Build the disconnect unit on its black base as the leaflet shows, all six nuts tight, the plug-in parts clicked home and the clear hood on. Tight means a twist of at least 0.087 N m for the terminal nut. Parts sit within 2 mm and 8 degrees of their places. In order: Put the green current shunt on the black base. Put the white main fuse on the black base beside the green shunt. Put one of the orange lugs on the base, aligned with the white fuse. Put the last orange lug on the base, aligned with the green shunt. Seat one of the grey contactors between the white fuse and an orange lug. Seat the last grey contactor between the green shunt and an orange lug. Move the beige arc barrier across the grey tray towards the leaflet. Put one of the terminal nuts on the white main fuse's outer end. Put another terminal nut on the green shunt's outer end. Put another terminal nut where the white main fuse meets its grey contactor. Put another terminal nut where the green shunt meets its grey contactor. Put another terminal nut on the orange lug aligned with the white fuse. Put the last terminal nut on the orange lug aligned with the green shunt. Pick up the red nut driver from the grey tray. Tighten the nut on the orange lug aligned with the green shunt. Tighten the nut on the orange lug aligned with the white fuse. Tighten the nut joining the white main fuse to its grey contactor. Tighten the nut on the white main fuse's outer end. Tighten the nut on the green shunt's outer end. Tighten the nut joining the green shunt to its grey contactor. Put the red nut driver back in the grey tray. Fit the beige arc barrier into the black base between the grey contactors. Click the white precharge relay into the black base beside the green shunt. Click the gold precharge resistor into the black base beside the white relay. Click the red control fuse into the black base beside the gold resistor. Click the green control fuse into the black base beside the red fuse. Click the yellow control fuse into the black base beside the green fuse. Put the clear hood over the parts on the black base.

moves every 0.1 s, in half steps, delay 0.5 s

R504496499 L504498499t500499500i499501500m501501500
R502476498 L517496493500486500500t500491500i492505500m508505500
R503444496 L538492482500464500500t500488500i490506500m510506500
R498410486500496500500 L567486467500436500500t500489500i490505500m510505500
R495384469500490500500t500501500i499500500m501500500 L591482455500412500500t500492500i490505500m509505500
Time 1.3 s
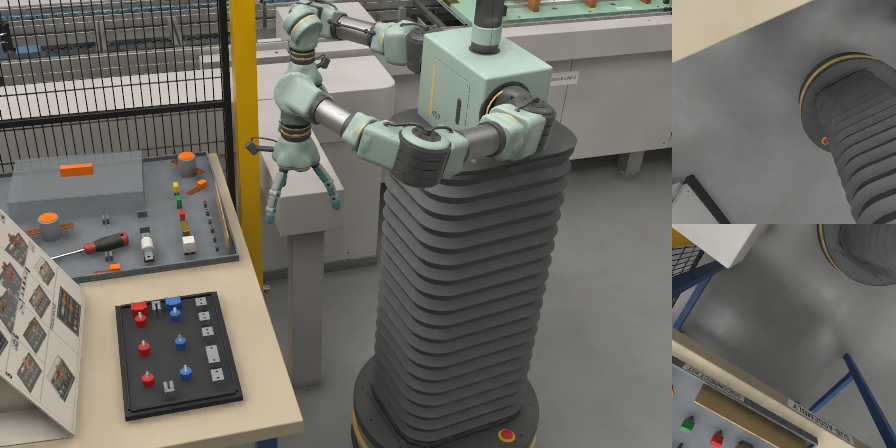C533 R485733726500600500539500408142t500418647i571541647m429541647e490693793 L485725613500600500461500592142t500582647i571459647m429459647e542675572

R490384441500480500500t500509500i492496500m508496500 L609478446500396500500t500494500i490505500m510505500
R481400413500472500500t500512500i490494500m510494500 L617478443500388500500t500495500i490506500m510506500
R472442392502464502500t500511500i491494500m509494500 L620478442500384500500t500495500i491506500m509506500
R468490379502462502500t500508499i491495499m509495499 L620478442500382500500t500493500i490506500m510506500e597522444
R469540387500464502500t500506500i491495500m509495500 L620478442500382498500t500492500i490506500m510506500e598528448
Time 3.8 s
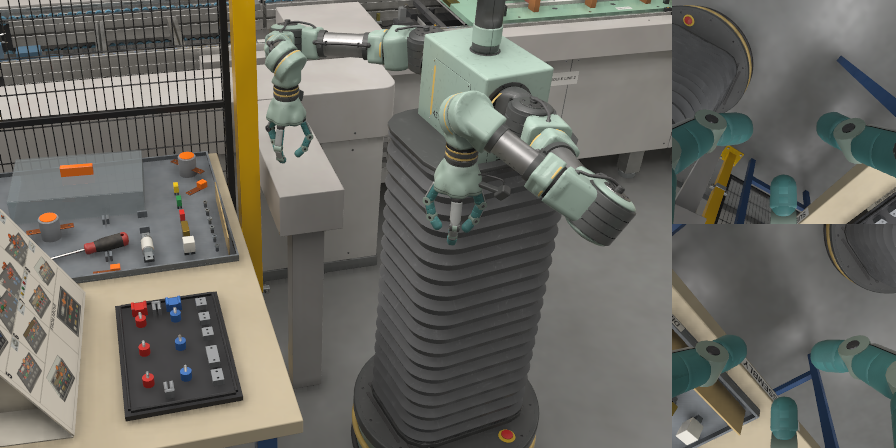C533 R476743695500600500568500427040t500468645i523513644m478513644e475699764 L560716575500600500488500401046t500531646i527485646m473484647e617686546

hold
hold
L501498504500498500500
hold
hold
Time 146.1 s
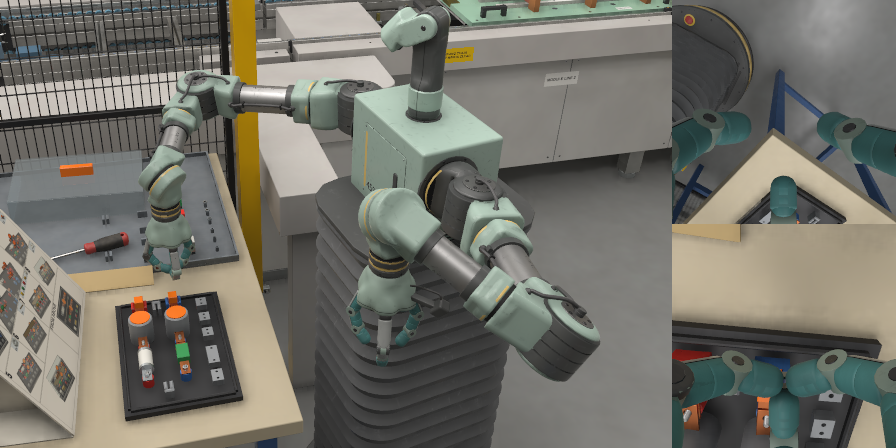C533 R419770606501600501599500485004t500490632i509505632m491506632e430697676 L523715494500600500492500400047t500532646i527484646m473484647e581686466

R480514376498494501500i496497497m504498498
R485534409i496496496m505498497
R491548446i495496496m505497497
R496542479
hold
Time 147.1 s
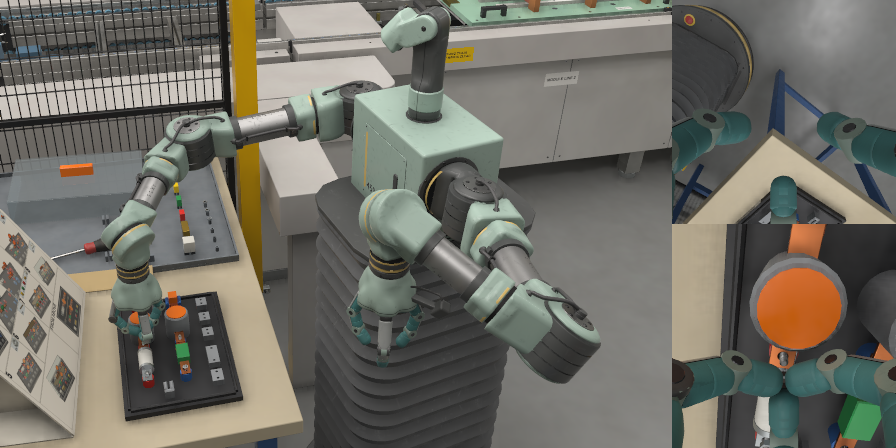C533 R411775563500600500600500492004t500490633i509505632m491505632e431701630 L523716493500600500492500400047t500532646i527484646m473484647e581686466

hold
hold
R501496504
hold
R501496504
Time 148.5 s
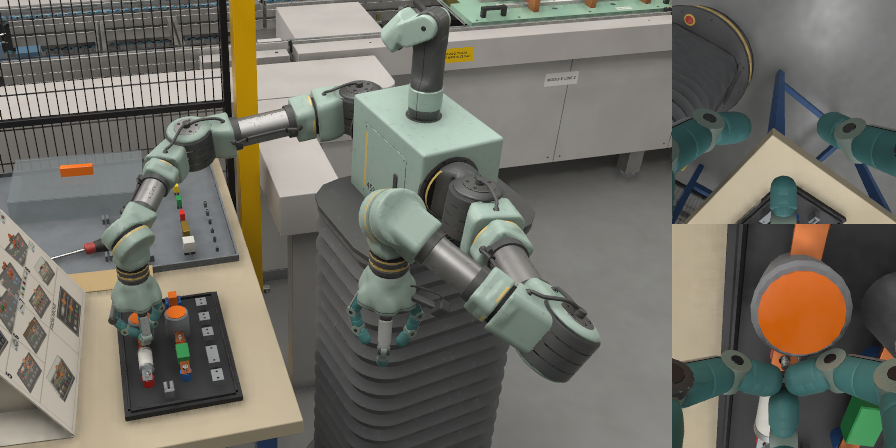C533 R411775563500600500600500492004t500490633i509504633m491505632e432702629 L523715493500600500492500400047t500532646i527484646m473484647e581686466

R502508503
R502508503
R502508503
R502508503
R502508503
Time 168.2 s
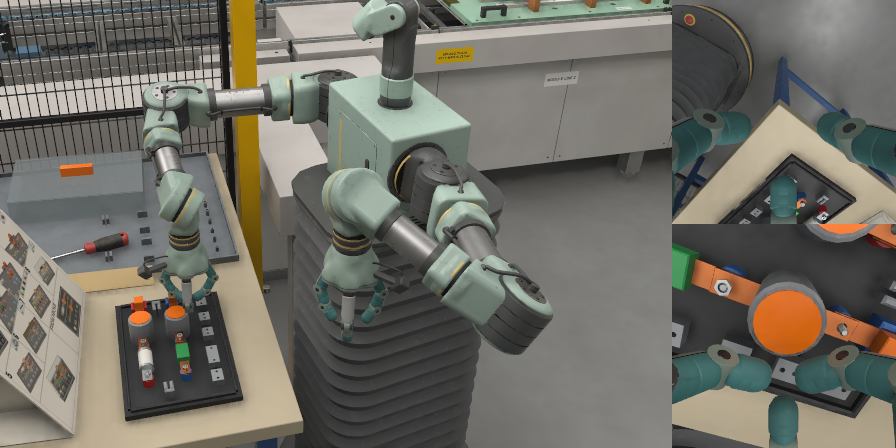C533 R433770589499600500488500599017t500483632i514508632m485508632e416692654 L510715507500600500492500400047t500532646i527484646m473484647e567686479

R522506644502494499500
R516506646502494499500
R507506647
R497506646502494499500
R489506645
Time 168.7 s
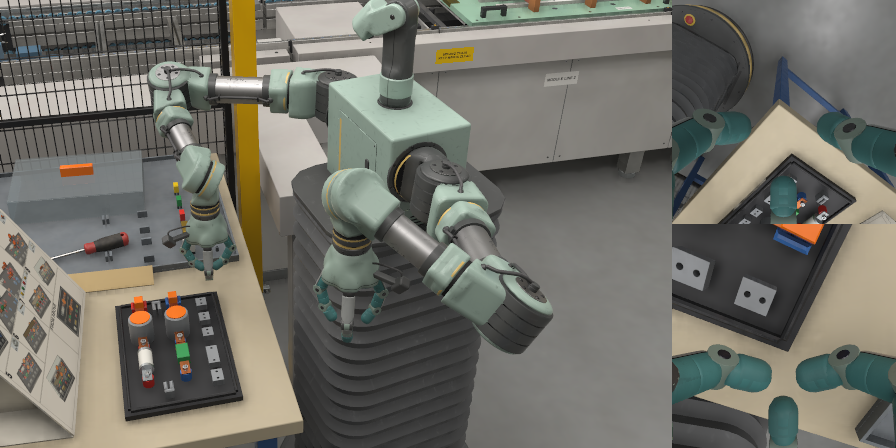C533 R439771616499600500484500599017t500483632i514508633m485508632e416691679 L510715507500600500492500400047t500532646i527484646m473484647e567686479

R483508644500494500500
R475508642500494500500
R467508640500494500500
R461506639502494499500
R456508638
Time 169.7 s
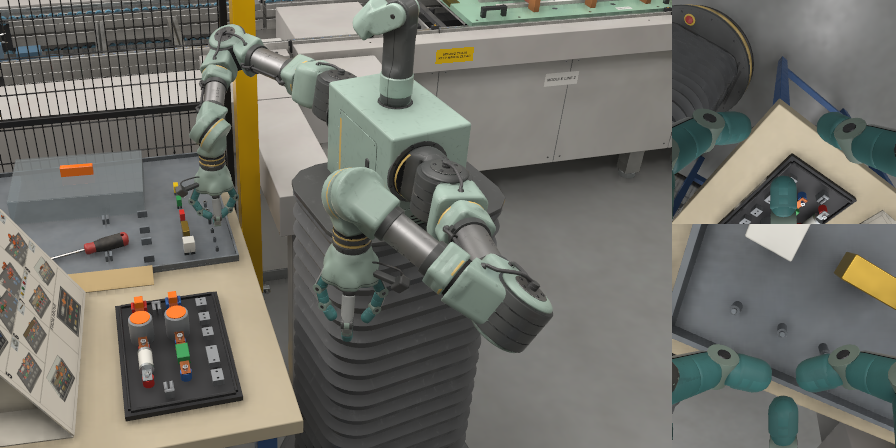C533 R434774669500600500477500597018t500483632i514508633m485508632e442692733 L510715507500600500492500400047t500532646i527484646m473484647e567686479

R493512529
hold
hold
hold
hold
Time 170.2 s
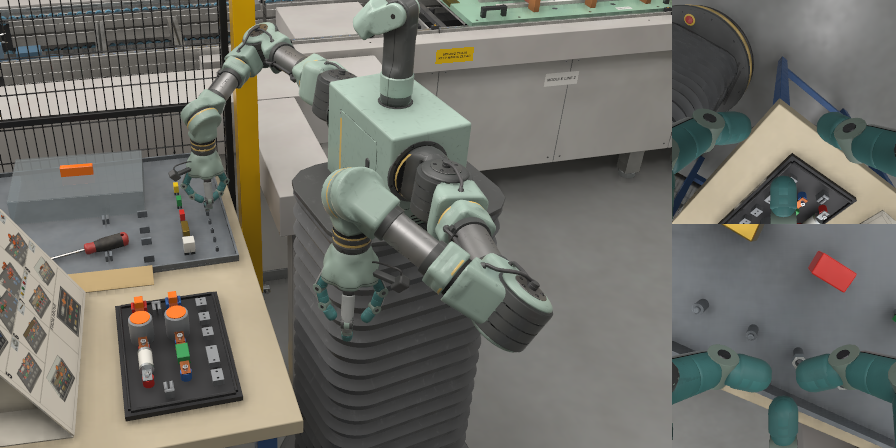C533 R426778693500600500474500597018t500483632i514508633m485508632e463695748 L510715507500600500492500400047t500532646i527484646m473484647e567686479

hold
R503498498
hold
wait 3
R502510499
R503524498499500498500
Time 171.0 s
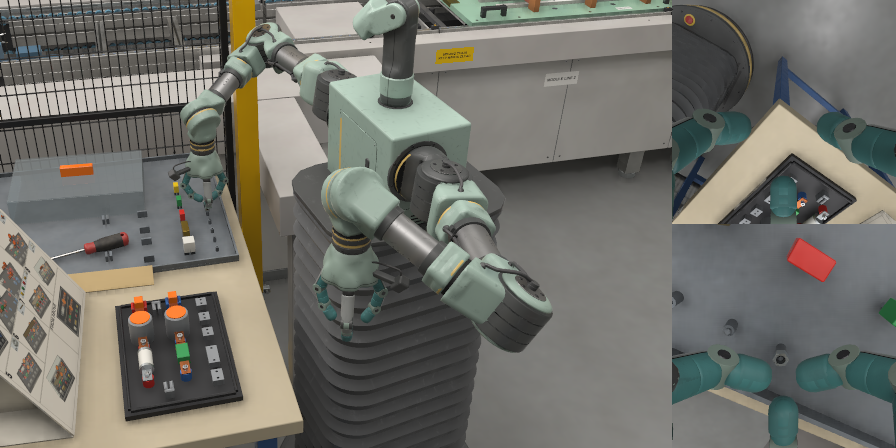C533 R426779694500600500474500597018t500483632i514508633m485508632e463695748 L510715507500600500492500400047t500532646i527484646m473484647e567686479

R504534499
R503534501
R503524501
hold
R503502501
hold
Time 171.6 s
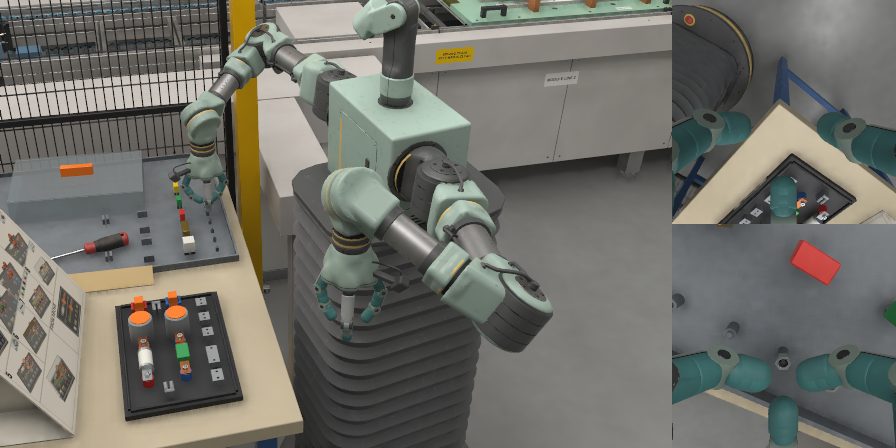C533 R426781693500600500474500596018t500483632i514508633m485508632e462695747 L510715507500600500492500400047t500532646i527484646m473484647e567686479

hold
Rt500505500i496497500m504498500
hold
Rt500505500i495497500m504498500
Rt500504500i495498500m504498500
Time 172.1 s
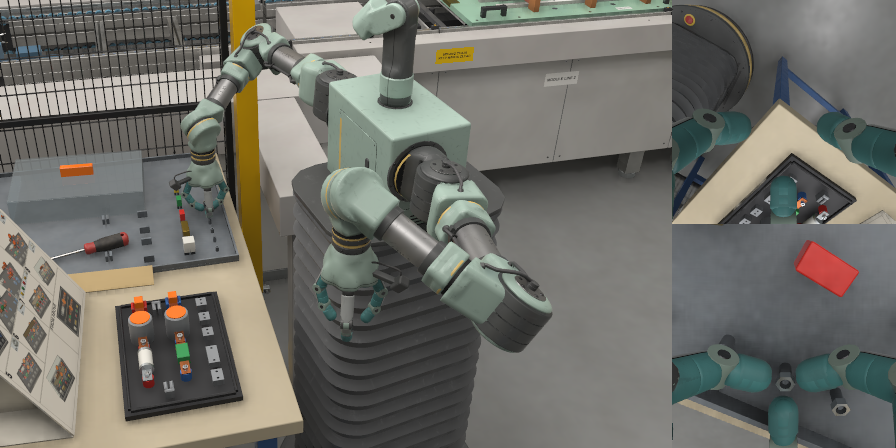C533 R426785694501600500474500596018t500483632i514508633m485508632e460696747 L510715507500600500492500400047t500532646i527484646m473484647e567686479

Rt500504500i495498500m504498500
Rt500504500i495497500m504498500
Rt500501499i498499498m502499498
Rt500502497i495497495m505497495
hold
hold
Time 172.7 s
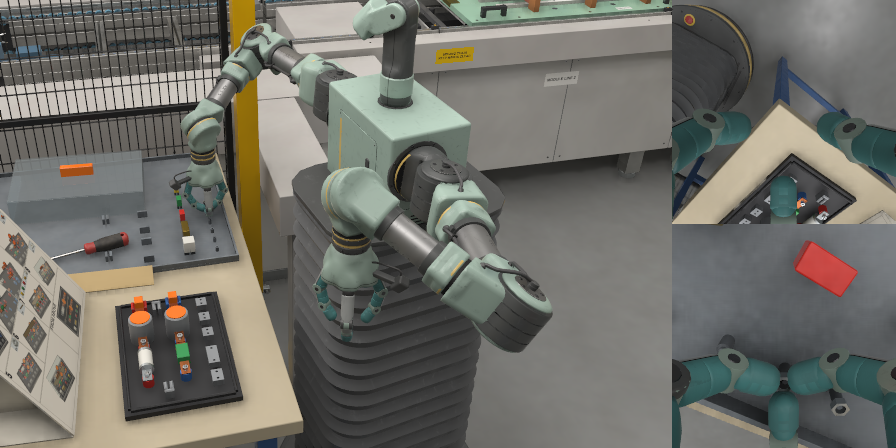C533 R426785694501600500474500597006t500489633i509505633m490506633e460696747 L510715507500600500492500400047t500532646i527484646m473484647e567686479

Rt500503498
hold
hold
R500472493500498500500
R498446479500496500500
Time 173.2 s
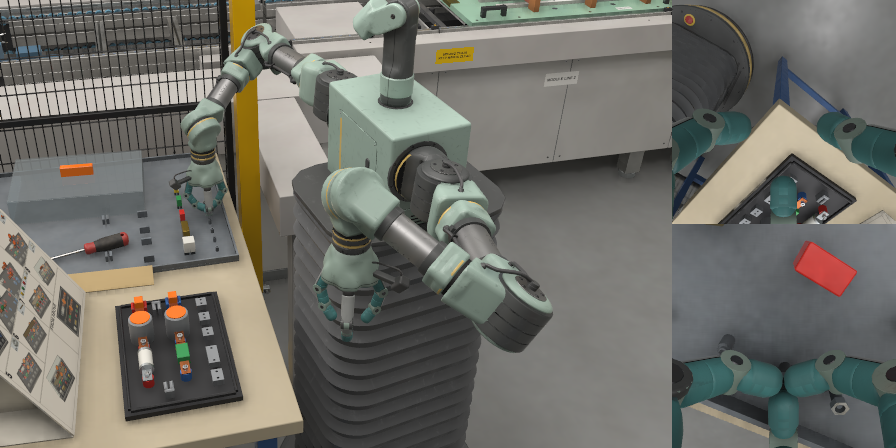C533 R426785694501600500474500597004t500490632i508504632m490505632e461696747 L510715507500600500492500400047t500532646i527484646m473484647e567686479

R491430443498488501500
R484436405498478501500
R477452373500470500500
R473468356500466500500
R472478350500466500500
R473484349500466500500
R475484348500466500500
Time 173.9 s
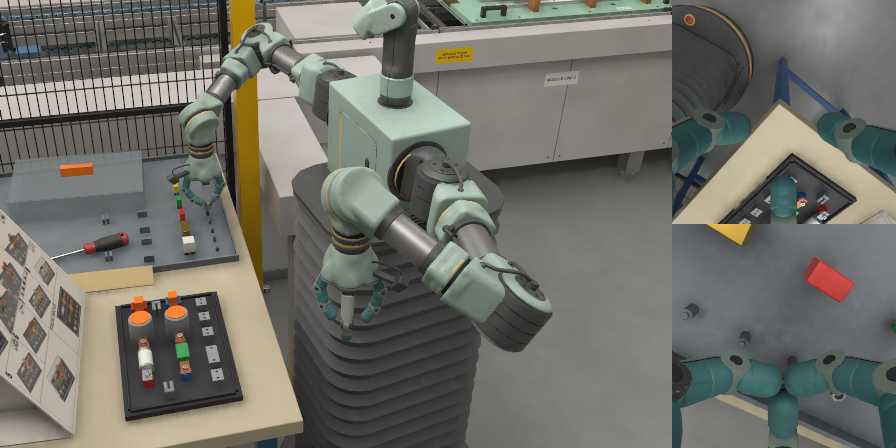C533 R425777687500600499469501595004t500490632i508504632m490505632e458694745 L510715507500600500492500400047t500532646i527484646m473484647e567686479

R475484348500464500500
R473484349498464501500e413482353
R473484349498464501500
R473484349498466501500
R473484349498466501500
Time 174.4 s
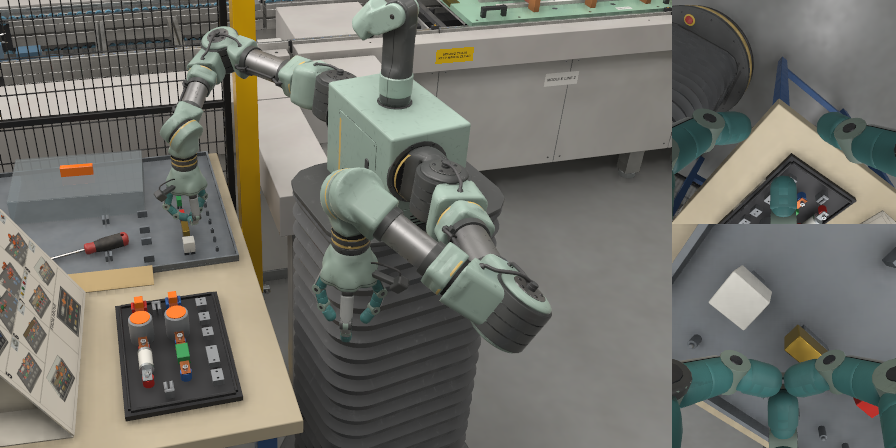C533 R419773658501600500448500585004t500490632i508504632m490505632e434691723 L510715507500600500492500400047t500532646i527484646m473484647e567686479

R474486351498466501500
R475486351497464499500
R473486352498464501500
R473488352500464500500
R474496354498466501500
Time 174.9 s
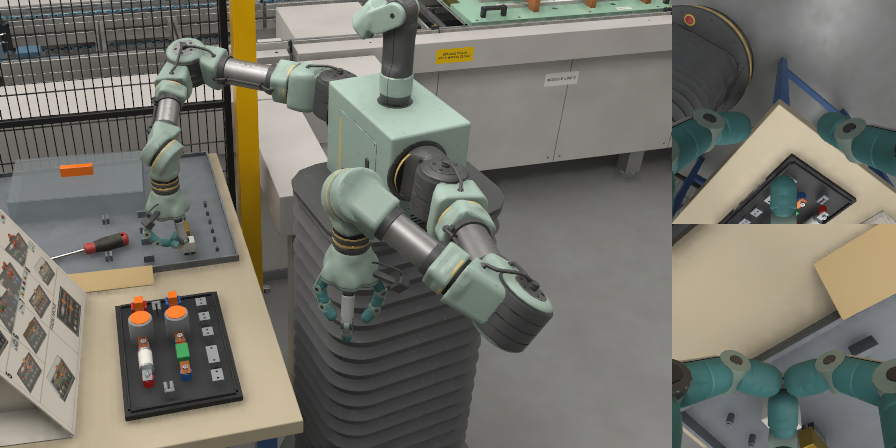C533 R413770628500600500429500571004t500490632i508504632m490505632e419688695 L510715507500600500492500400047t500532646i527484646m473484647e568686479

R475510363498468501500
R483532396498476501500
R488548436498484501500
R497544473
R498526494
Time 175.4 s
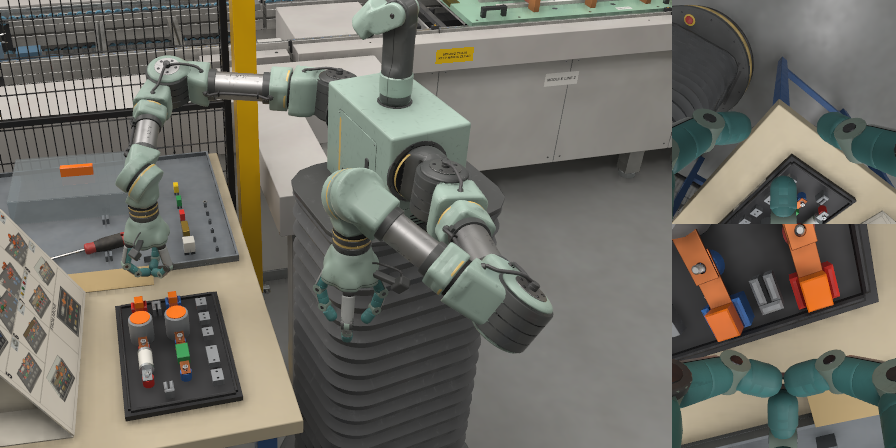C533 R408768599501600501414500552004t500490632i508504632m490505632e415687665 L510715507500600500492500400047t500532646i527484646m473484647e568686479

hold
hold
hold
hold
hold
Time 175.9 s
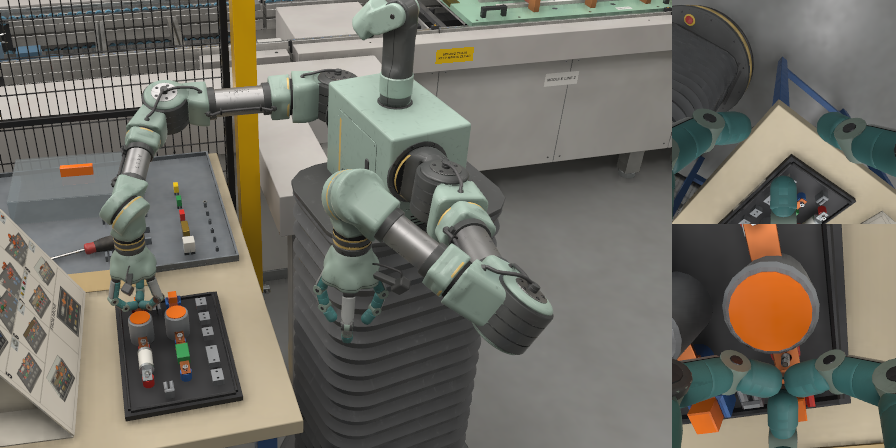C533 R405775585501600500409501542004t500490632i508504632m490505632e416693650 L510716507500600500492500400047t500532646i527484646m473484647e567686479

hold
R499498506
hold
hold
hold
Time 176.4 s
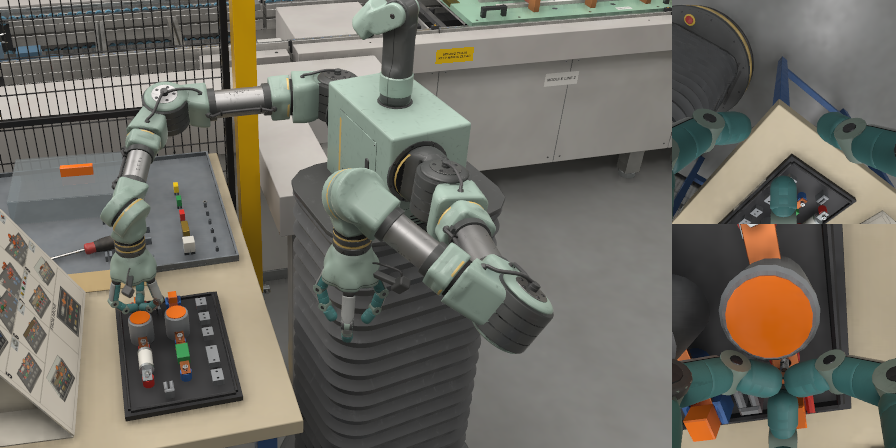C533 R405776584500600500409500542004t500490632i508504633m490505632e416693650 L510715507500600500492500400047t500532646i527484646m473484647e568686479

hold
R502496503
hold
R503498505502500499500
R502502503
R502506503
R502508503
R502508503
R502508503
R502508503
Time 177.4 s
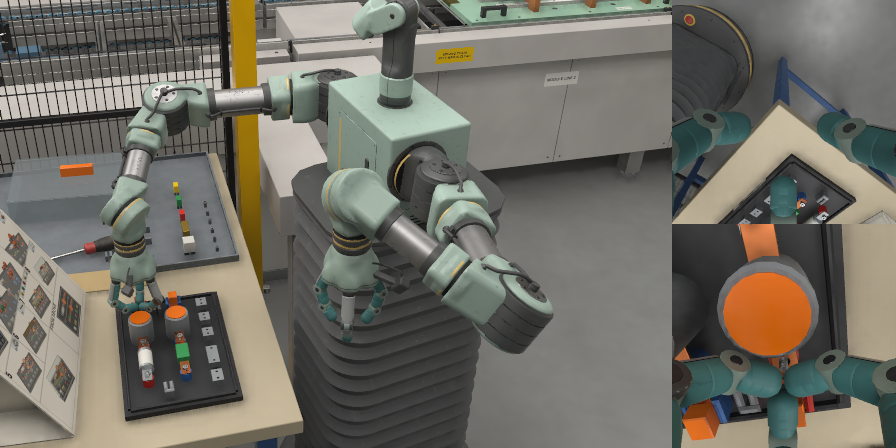C533 R405776585501600500409500542004t500490632i508504633m490505632e416693650 L510715507500600500492500400047t500532646i527484646m473484647e568686479

R501508502
R501508502
R501508502
R502508503
hold
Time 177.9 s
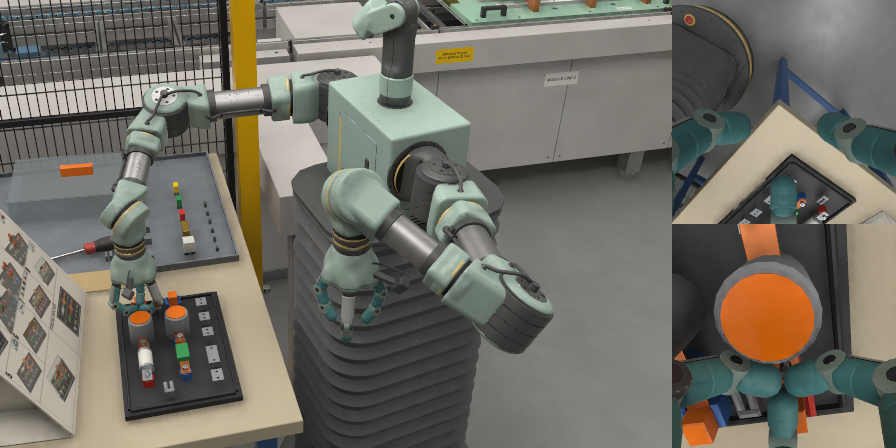C533 R405777585501600501409500542004t500490632i508504633m490505632e417694650 L510715507500600500492500400047t500532646i527484646m473484647e568686479

R502498503
hold
hold
hold
hold
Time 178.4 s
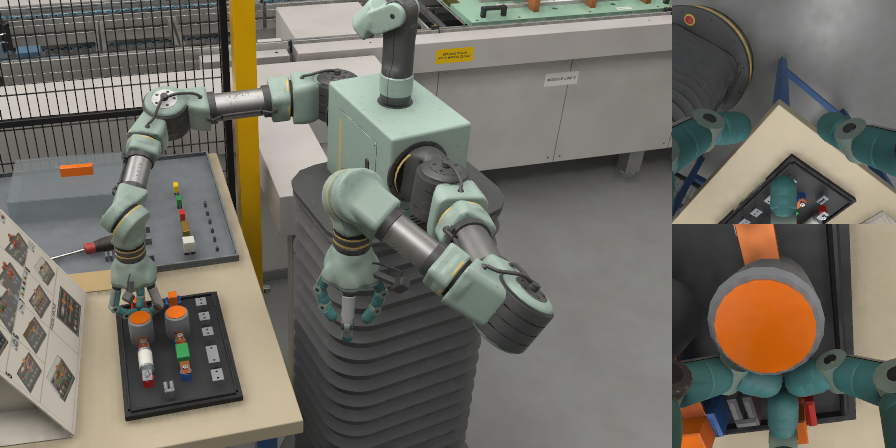C533 R405779585501600501409500542004t500490632i509505633m490505632e417695650 L510715507500600500492500400047t500532646i527484646m473484647e568686479

hold
Rm504499498
Rt500501499i498499498m501499499
Rt500499500i501500500m499500500
Rt500498500i502501500m498501500
R501496504
R502476506
R502450513
R507438543498498501500i501501500
R514442582t500497501i503502500m498501501
R519462618498496501500t500495501i504503500m497502501
R522480637500494500500
R523496646500494500500
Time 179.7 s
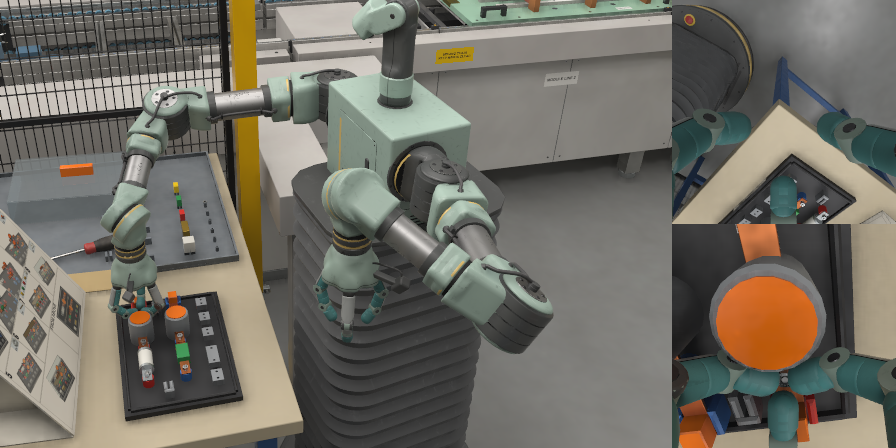C533 R405777585501600501409500542008t500488632i511506633m489506632e416693650 L510715507500600500492500400047t500532646i527484646m473484647e568686479

R523502646500494500500m499501500
R524506647500494500500
R523506646502494499500
R524506647502494499500
R523506646502494499500
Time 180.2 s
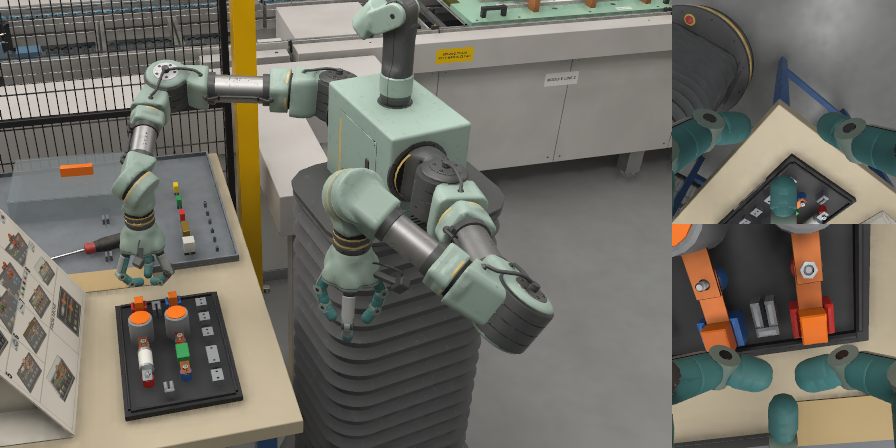C533 R408770605500600500408500539017t500483633i514508633m486508633e415687672 L510715507500600500492500400047t500532646i527484646m473484647e568686479

R524508647500494500500
R523508646500494500500
R525506645500494500500
R525506645500494500500
R525506645500494500500
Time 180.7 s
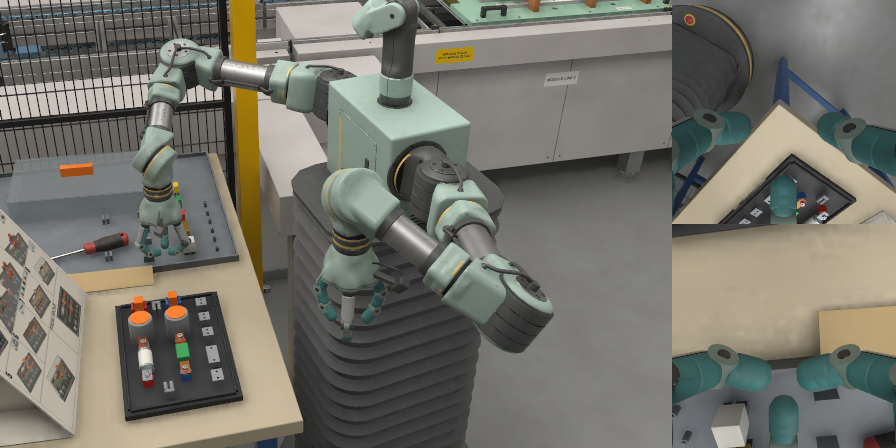C533 R412771634500600500406500535018t500483633i515508633m486508633e421686699 L510715507500600500492500400047t500532646i527484646m473484647e568686479

R525508645500494500500
R525508645500494500500
R525508645500494500500
R525508645502494499500
R524512640502494499500
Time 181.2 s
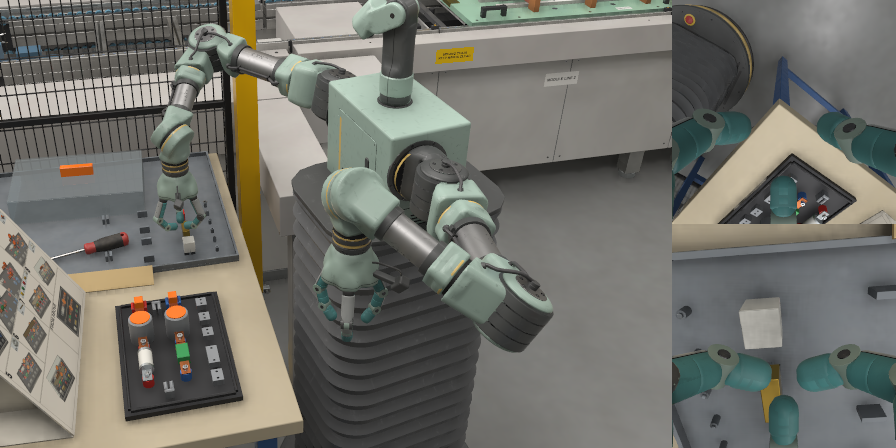C533 R417773662500600499405500531018t500483633i515508633m486508633e436688725 L510715507500600500492500400047t500532646i527484646m473484647e568686479

R520520624
R516528600501496502500
R512524564
R506516534
hold
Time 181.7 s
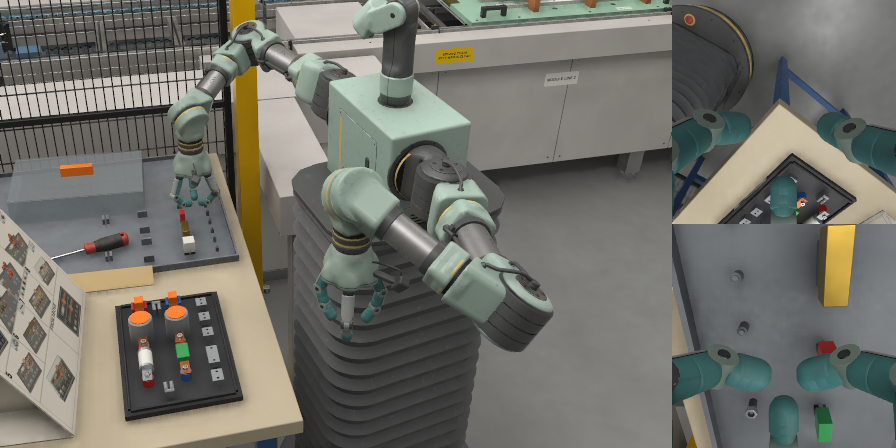C533 R421775691500600499404500527018t500483633i515508633m486508633e459694746 L510715507500600500492500400047t500532646i527484646m473484647e567686479

R502500503
hold
hold
hold
hold
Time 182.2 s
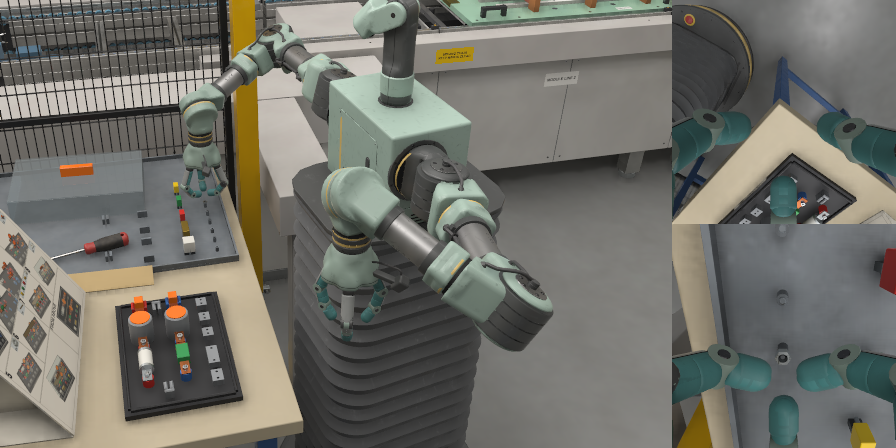C533 R423779704500600499403500526018t500483633i515508633m486508633e470697752 L510715507500600500492500400047t500532646i527484646m473484647e567686479

R503496498
hold
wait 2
R502498499
hold
hold
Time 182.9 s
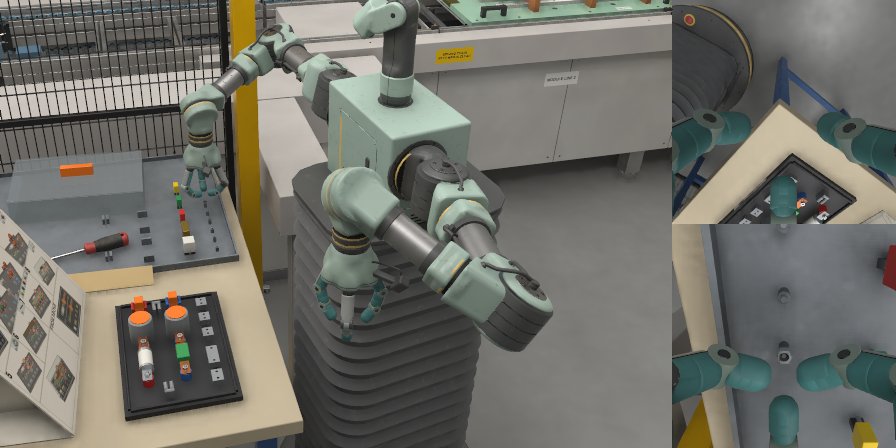C533 R423779704499600500403500526018t500483633i515508633m486508633e470697752 L510715507500600500492500400047t500532646i527484646m473484647e567686479

R502510499
R503524498502500499500
R503534498
R503536498
R502524499
hold
R503502501
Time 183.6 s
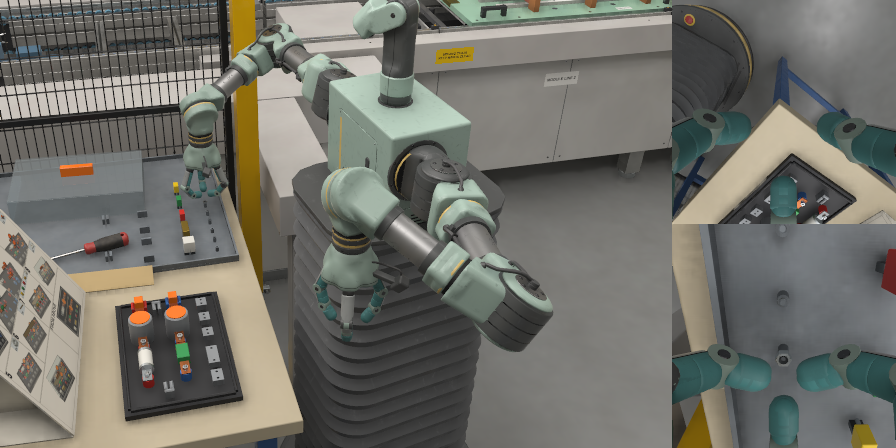C533 R423780703499600500403500526018t500483633i515508633m486508633e470697751 L510715507500600500492500400047t500532646i527484646m473484647e567686479

hold
Rt500505500i496498500m504498500
Rt500506500
Ri495497500m504498500
Rt500505500i495497500m504497500
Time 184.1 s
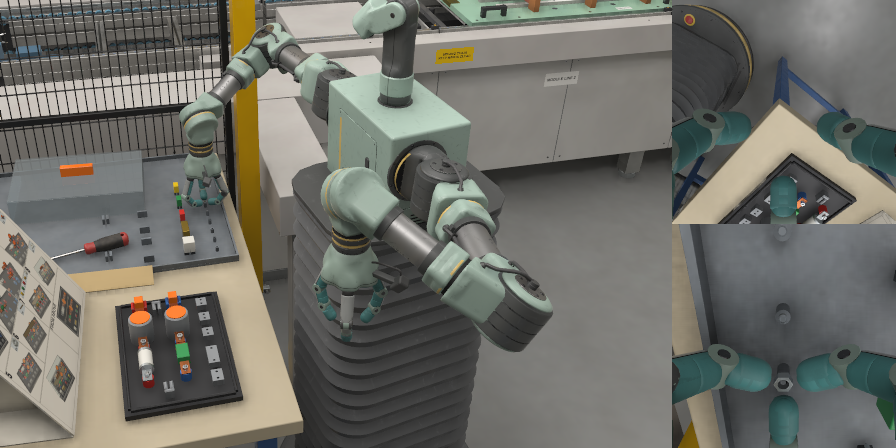C533 R423786703500600500403500526018t500483633i515508633m486508633e466696750 L510715507500600500492500400047t500532646i527484646m473484647e567686479

Rt500505500i495497500m504497500
Rt500500499i499499499m500500499
Rt500502498i497498497m503499497
Rt500503496i495497495m505497495
Rt500503498i496498497m505498497
hold
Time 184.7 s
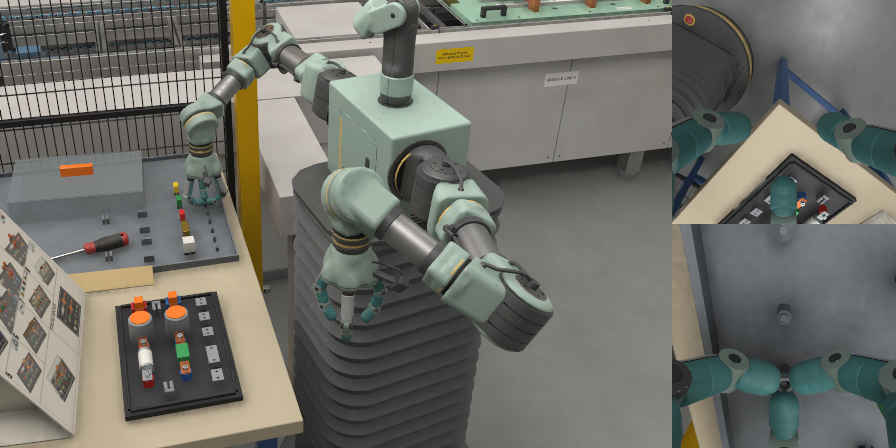C533 R423786703500600500403500526006t500490633i510506633m490506633e467696750 L510715507500600500492500400047t500532646i527484646m473484647e567686479

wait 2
R501472494
R502448484
R500434450500502500500
R501438415500504500500t500503498i495498497m505497497
R500452382500506500500
R501466365500506500500
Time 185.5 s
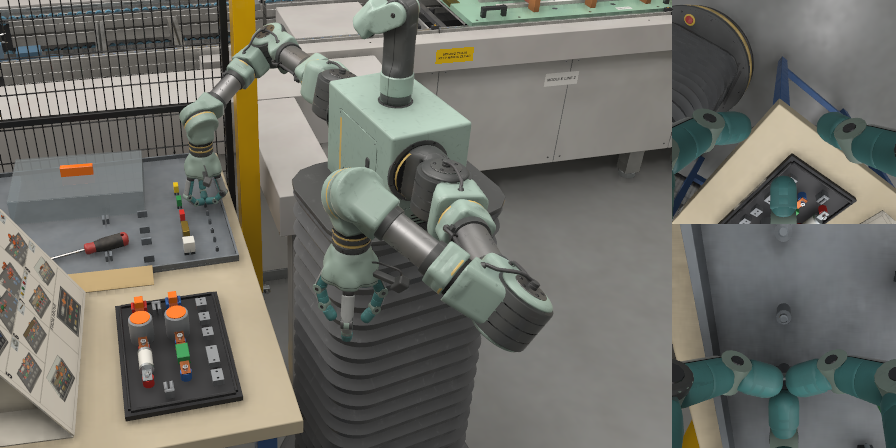C533 R423785703500600500403500526005t500490632i509505632m490506632e467696750 L510715507500600500492500400047t500532646i527484646m473484647e567686479

R501478357500506500500
R502484356499506498500e382488406
R502486356497506499500
R504486355497506499500
R502484356498506501500
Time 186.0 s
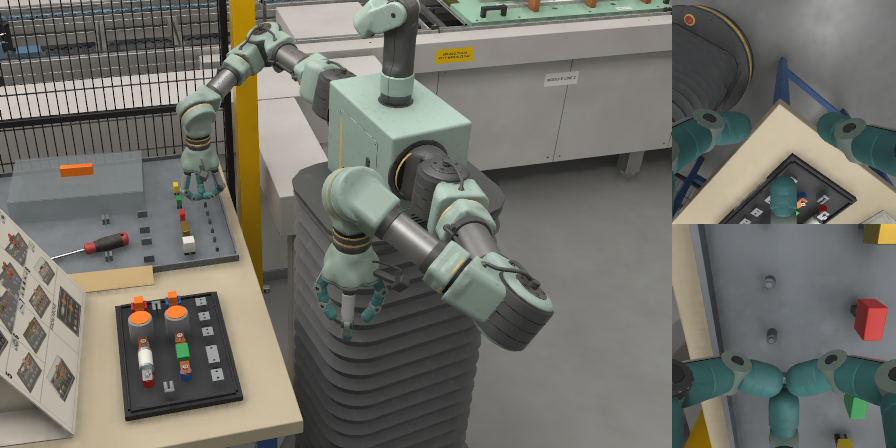C533 R423775690500600500404500528004t500490632i509505632m490505632e457693745 L510715507500600500492500400047t500532646i527484646m473484647e567686479

R502484356500506500500
R502486356500506500500
R502486356500506500500
R501488357498506501500
R501486357498506501500
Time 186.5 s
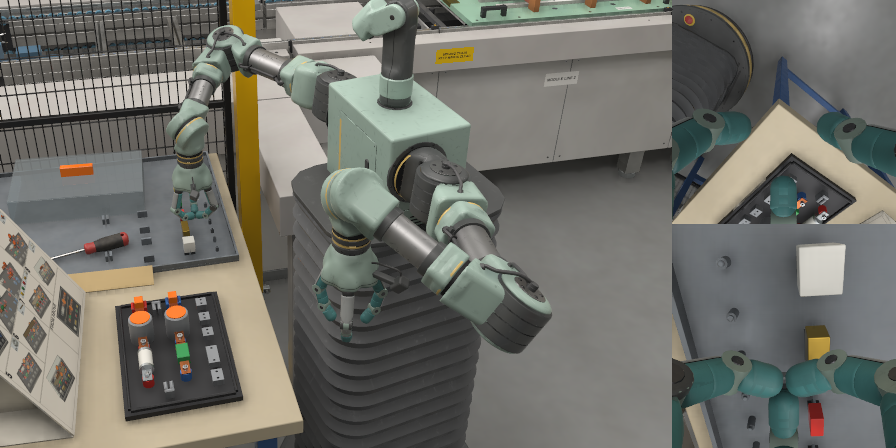C533 R423772662500600500405500532004t500490632i509505632m490505632e435691725 L510715507500600500492500400047t500532646i527484646m473484647e567686479

R501486357497506499500
R503486358497506499500
R502486359497506499500
R502490359498506501500
R501502362500506500500
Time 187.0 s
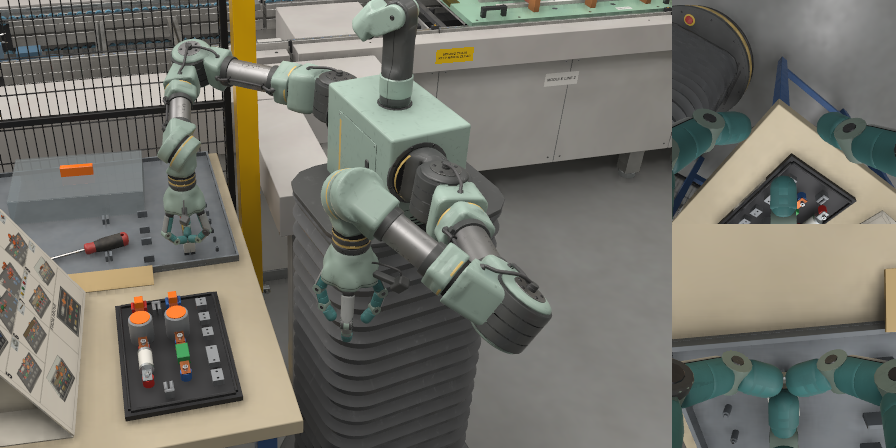C533 R423770633500600501407500535004t500490632i509505632m490505632e420691698 L510715507500600500492500400047t500532646i527484646m473484647e567686479

R502516371500506500500
R501536405
R501546444
R500540478
hold
